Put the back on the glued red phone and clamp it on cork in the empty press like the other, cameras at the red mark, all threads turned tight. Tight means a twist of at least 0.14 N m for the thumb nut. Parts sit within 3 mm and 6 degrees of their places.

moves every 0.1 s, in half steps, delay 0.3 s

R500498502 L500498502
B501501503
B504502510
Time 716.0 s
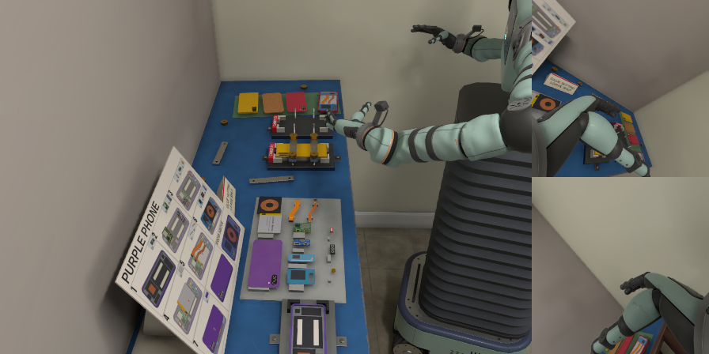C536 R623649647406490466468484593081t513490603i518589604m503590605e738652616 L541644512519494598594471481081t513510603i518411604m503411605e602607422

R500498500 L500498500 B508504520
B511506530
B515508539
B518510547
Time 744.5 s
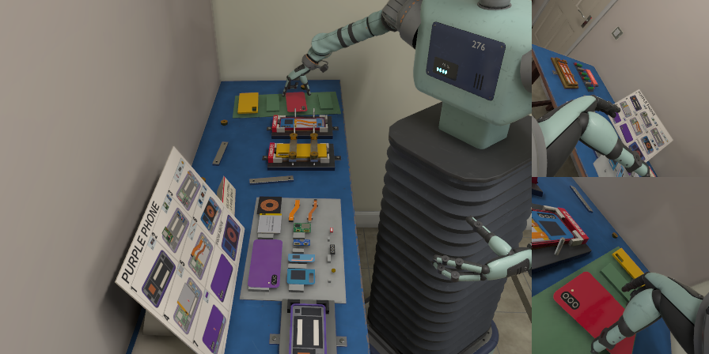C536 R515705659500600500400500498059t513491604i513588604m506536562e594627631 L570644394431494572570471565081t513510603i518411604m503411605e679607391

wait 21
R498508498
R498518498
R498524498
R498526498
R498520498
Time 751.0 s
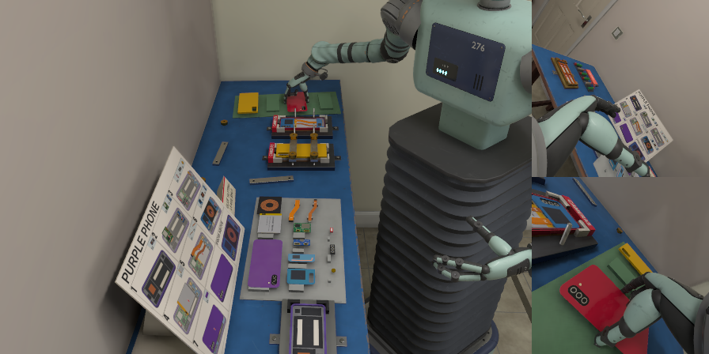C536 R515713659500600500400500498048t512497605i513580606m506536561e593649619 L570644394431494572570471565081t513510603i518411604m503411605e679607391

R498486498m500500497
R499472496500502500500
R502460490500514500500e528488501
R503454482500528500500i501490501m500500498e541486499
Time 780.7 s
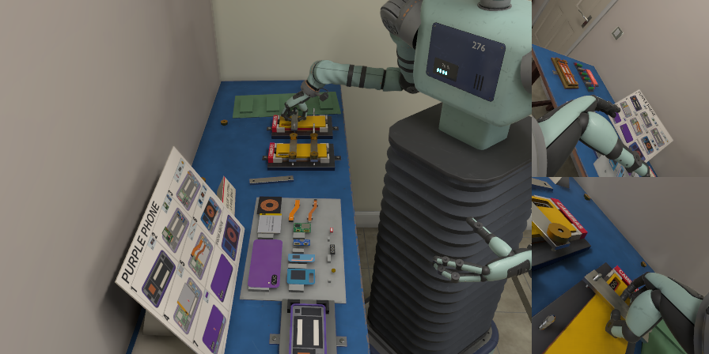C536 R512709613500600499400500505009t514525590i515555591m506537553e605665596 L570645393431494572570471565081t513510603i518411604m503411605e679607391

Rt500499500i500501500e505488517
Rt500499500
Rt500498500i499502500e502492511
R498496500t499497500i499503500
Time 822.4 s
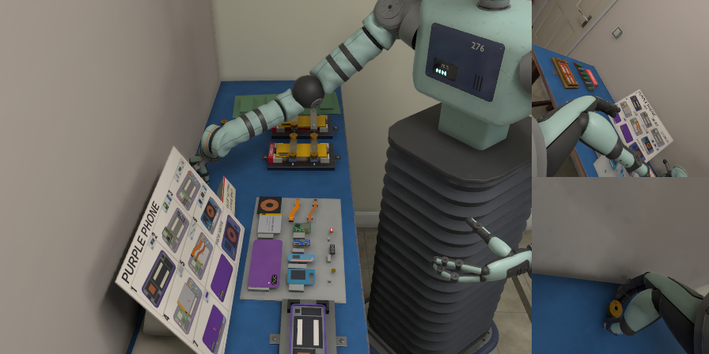C536 R438713538499600500435499576033t512516605i520562605m506562605e519650551 L570645393431494572570471565081t513510603i518411604m503411605e679607391

hold
hold
R504496503
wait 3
Rt501506500i500495500m500494500
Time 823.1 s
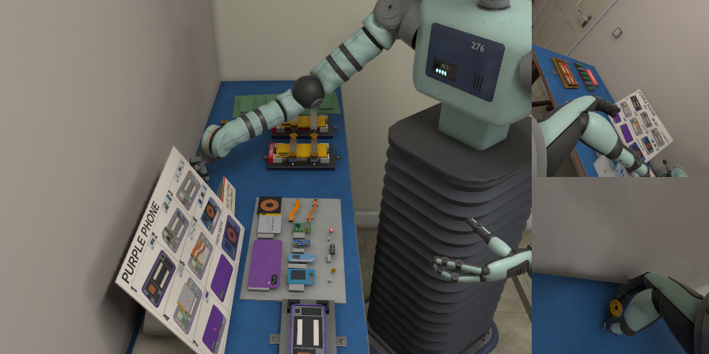C536 R438713538500600500435499576033t512516605i520562605m506562605e520650551 L570645393431494572570471565081t513510603i518411604m503411605e679607391

Ri500490500m500489500
Rt500506500i500493500m500495500
Rt500505500i500495500m500494500
Rt500504499i499500500m500499499
Rt501507498i499498499m500497498
Rt501511497i499496499m499495498
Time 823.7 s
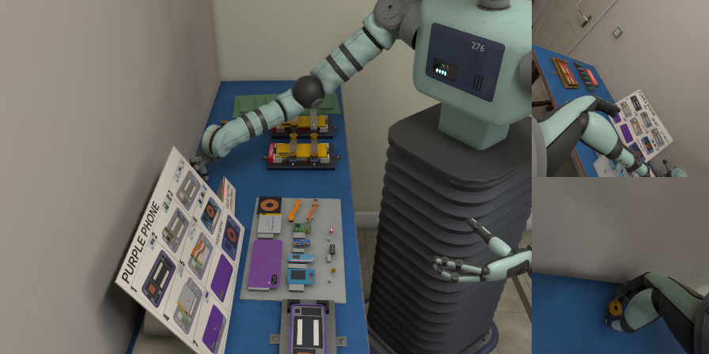C536 R438713538499600500435499576022t513521605i520555605m506555606e520650551 L570645393431494572570471565081t513510603i518411604m503411605e679607391

Rt501511497i499495498
R504490503t501511497i499494498m500494498
R505476505
R513460517
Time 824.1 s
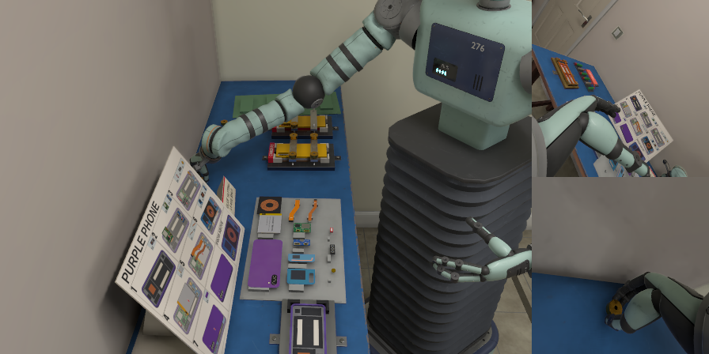C536 R438713538499600500435499576020t513522604i520556605m506555605e520650551 L570645393431494572570471565081t513510603i518411604m503411605e679607391

R529448534i500494499
R545448553500498500500
R558458571e554542573
R565470581e558536575
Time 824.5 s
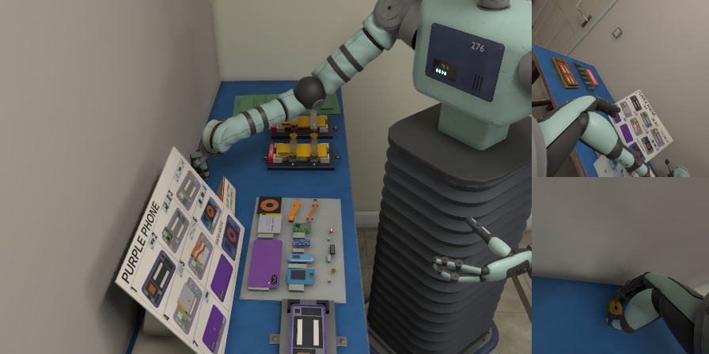C536 R439708539499600500435500576019t513523604i520555605m506554605e522653555 L570645393431494572570471565081t513510603i518411604m503411605e679607391

R569482583500500498500
R569490583
R569496583
R570498584e571510569
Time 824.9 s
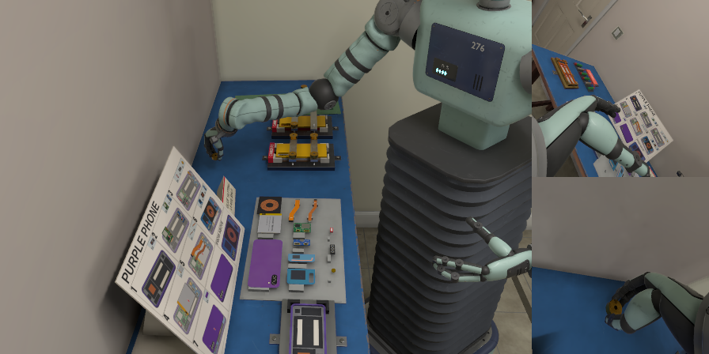C536 R451699553499600500434499575019t513523604i520555605m506554605e534662571 L570645393431494572571471565081t513510603i518411604m503411605e679607391

R570498584500498498500e572502574
R570498584e573496570
R570500584e576490566
R569500581
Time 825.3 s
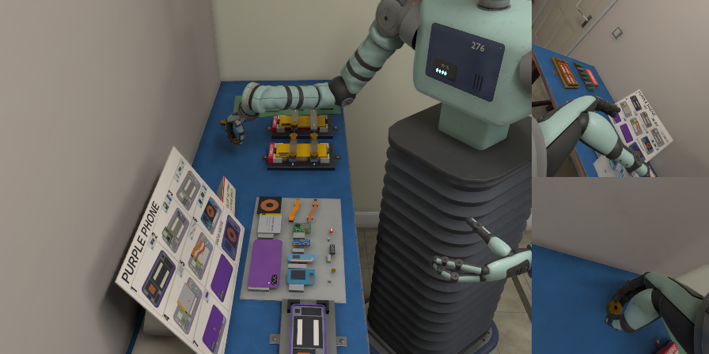C536 R466698571499600500434500575019t513523604i520555605m506554605e549667585 L570645393431494572570471565081t513510603i518411604m503411605e679607391

R569498581
R569498583500498500500e581468561
R567498583e579460559
R569498581e578456550
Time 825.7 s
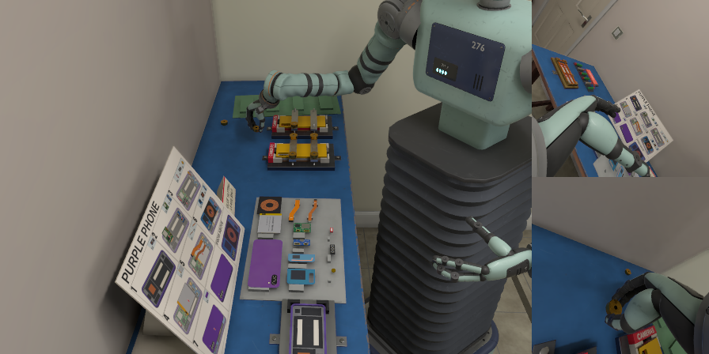C536 R482698589500600500433500574019t513523604i520555605m506554605e566665600 L570645393431494572570471565081t513510603i518411604m503411605e679607391

R569498581e580452543
R567500579e575450536
R562500574
R552498562
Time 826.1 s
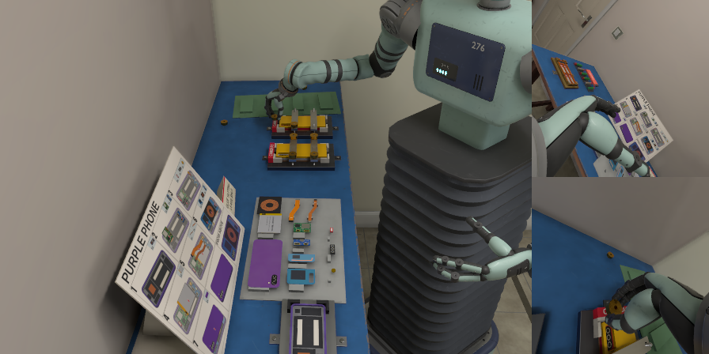C536 R497698607499600499432500573019t513523604i520555605m506554605e585656613 L570645394431494572570471565081t513510603i518411604m503411605e679607391

R537498545
R520498526502500498500
R506498509
hold
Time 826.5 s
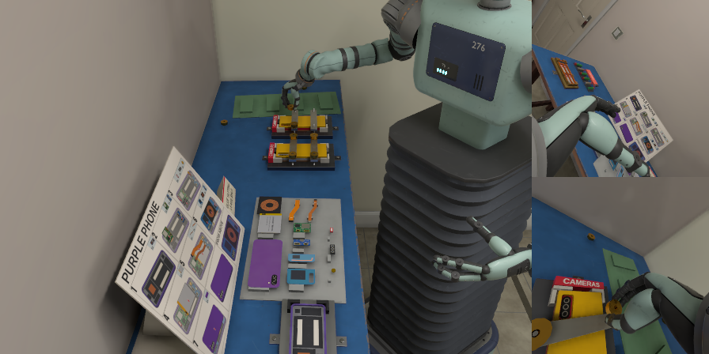C536 R510698623499600499432500573019t513523604i520555605m506554605e600646619 L570644394431494572570471565081t513510603i518411604m503411605e679607391

hold
hold
hold
hold
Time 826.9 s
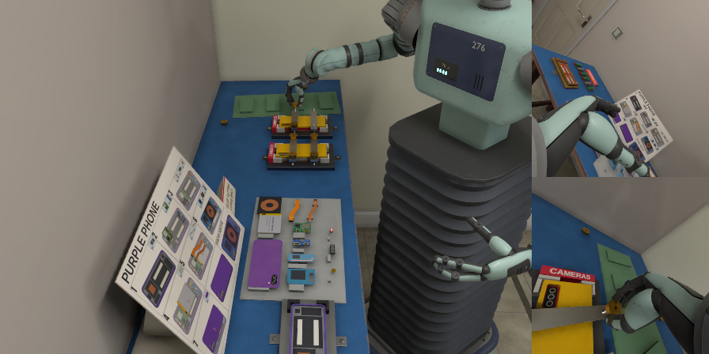C536 R513698627500600500432500573019t513523604i520555605m506554605e603644620 L570644394431494572570471565081t513510603i518411604m503411605e679607391

R498500498
hold
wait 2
R500504500498500502500
R500512500
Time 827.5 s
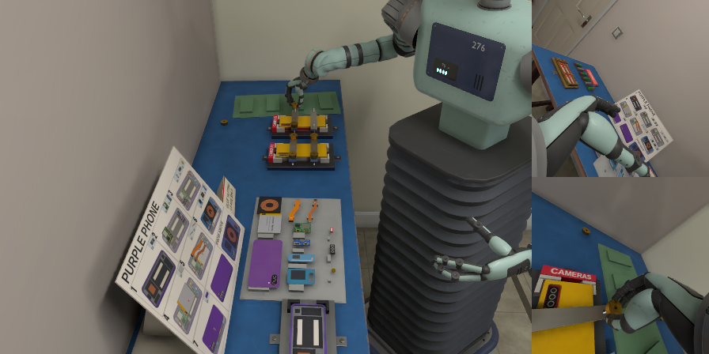C536 R513699626500600500432500573019t513523604i520555605m506554605e602644620 L570644394431494572570471565081t513510603i518411604m503411605e679607391

R500514500
R498512500
R498506500
hold
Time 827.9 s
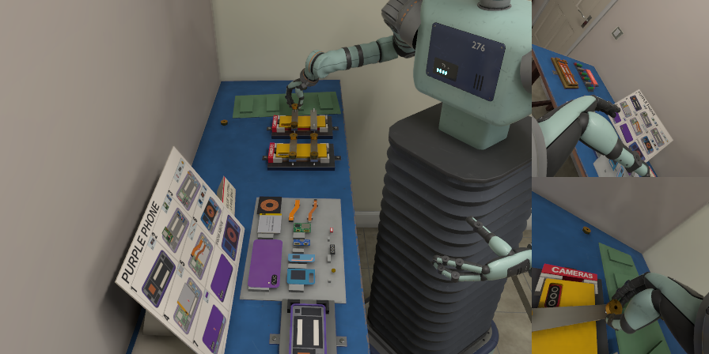C536 R513701626499600499432500573019t513523604i520555605m506554605e603645619 L570644394431494572570471565081t513510603i518411604m503411605e679607391

hold
R498500500t501505499i499497499m500497499
Rt500499500i500499500m500499500
Ri500501500m500501500
Rt500499500i500502500m500502500
Rt500498500i500503500m500503500
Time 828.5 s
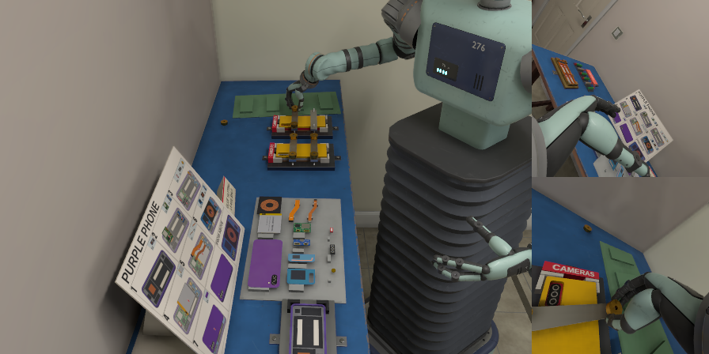C536 R513702627499600499432500573021t513522604i520555605m506554605e602646619 L570644394431494572570471565081t513510603i518411604m503411605e679607391

R500498500t500498500i500503500m500503500
Rt500498500
Rt500499500i500502500m500502500
R504498501
R526498501500500498500
R544498504
R512498526e508482510
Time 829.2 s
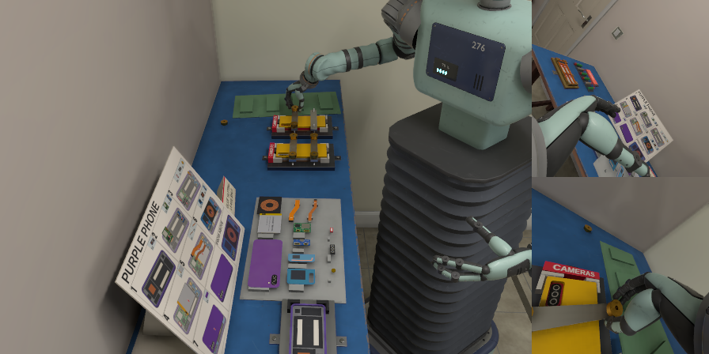C536 R513702627499600499432500573028t512519604i520559605m506559605e602646619 L570645394431494572570471565081t513510603i518411604m503411605e679607391

R470498541i499493499e468488521
R464498510m499500500e466504510
R473498471i500499500e477518494
R465498467502500500500e469522492
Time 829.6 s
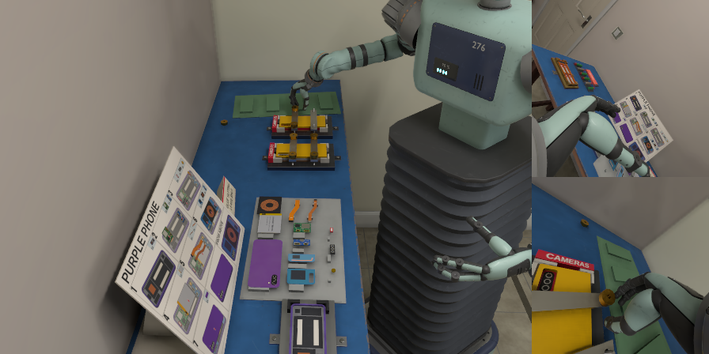C536 R516702630500600500432500573029t512519604i520561606m506559605e606643619 L570644394431494572570471565081t513510603i518411604m503411605e679607391

R458498476t504503500
R490498466t505507500
R530498457t503507500
R536498490t501502500
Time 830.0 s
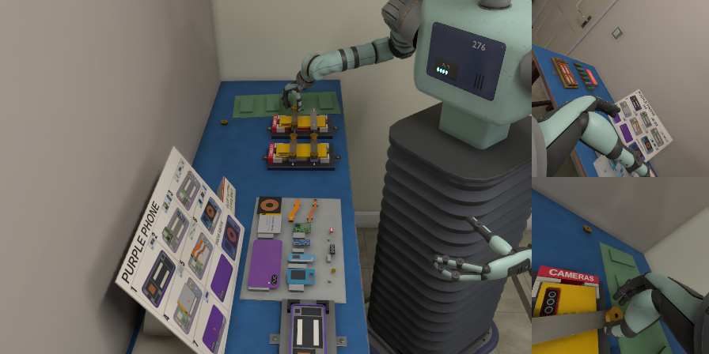C536 R509702627500600500432500573034t510513605i520559605m505559605e599646620 L570644394431494572571471565081t513510603i518411604m503411605e679607391

R527498529t499500500
R538500535
R544498524m499493498
R510498534m500496499e504480513
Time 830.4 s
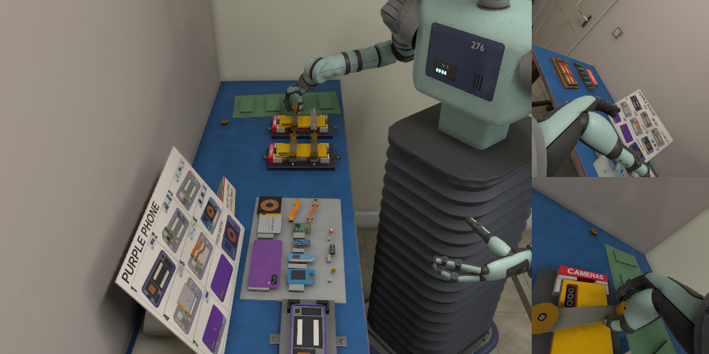C536 R512702623500600500432500573030t514520605i520559605m506565606e601648617 L570645393431494572570471565081t513510603i518411604m503411605e679607391

R470498543i498491499m500499500e466486522
R464498510i499497500m500501501
R473500471m500501500
R465498467i500501500
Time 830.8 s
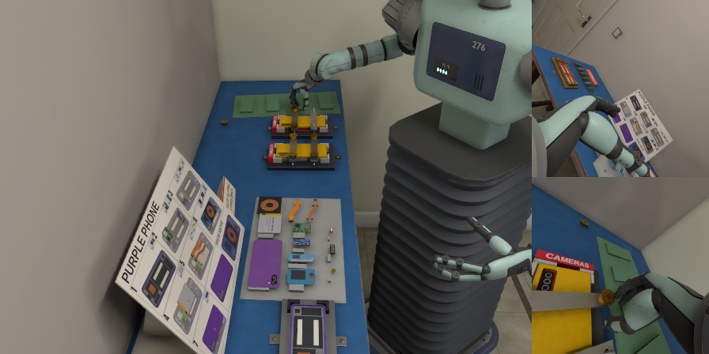C536 R516702630500600500432500573028t513519605i520561606m505558605e606643619 L570644394431494572571471565081t513510603i518411604m503411605e679607391

R458498476t504502500
R490498466t505506499
R530500457t503506499
R536498492t501502500e533492498
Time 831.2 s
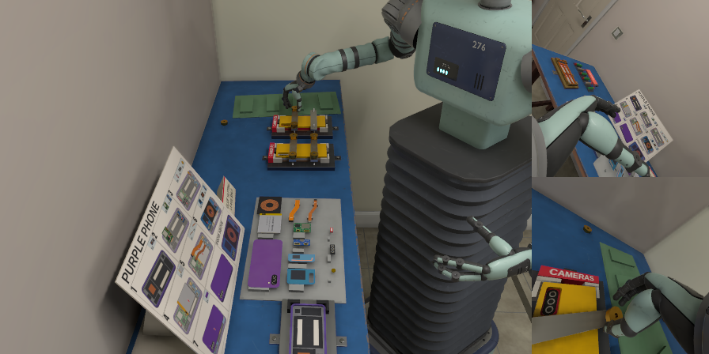C536 R509702627500600500432500573033t510513605i520559606m505559605e599646620 L570644394431494572571471565081t513510603i518411604m503411605e679607391

R527498529t499500500e522474514
R538500535
R544498524m499493499
R510498534i499494499
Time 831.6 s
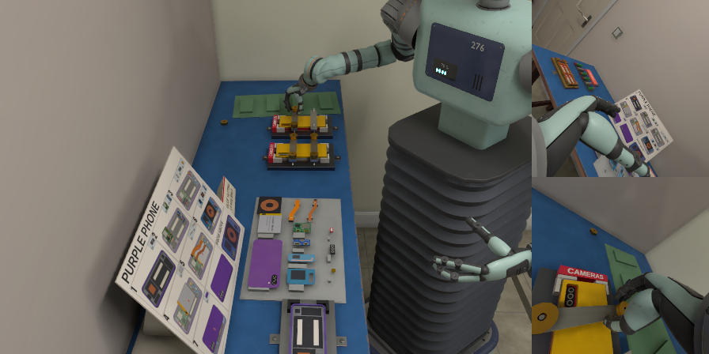C536 R512702623500600500432500573030t514520604i520560605m506565606e601647618 L570645393431494572570471565081t513510603i518411604m503411605e679607391

R470498543i499491499m500499500
R464498510i500497499m500501500
R473498471
R465498467i500501500
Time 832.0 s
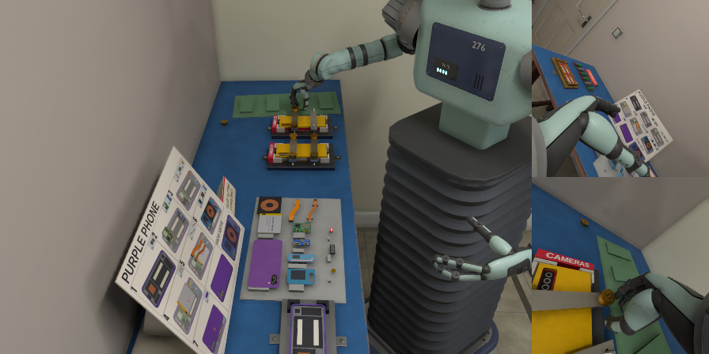C536 R516703630500600500432500573028t513519604i520560605m505558605e606642620 L570644394431494572571471565081t513510603i518411604m503411605e679607391

R458498476t504502500
R489498468t504506500e489512494
R530500459t503506500e526506488
R536498490t500502500e533492496
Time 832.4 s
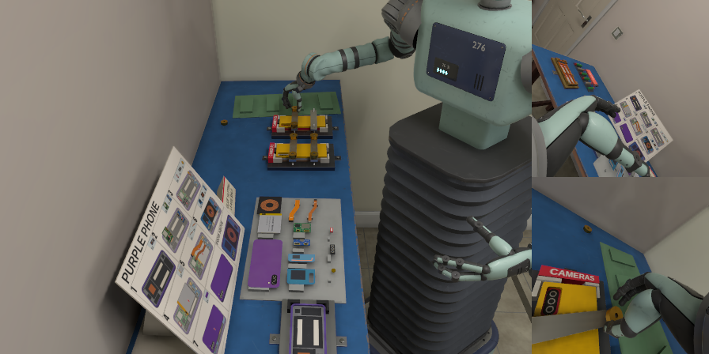C536 R509702627500600500432500573033t511514605i520559605m505559605e599646620 L570644394431494572571471565081t513510603i518411604m503411605e679607391

R527496529
R539498533t499499500
R544500524m500493499
R510500534
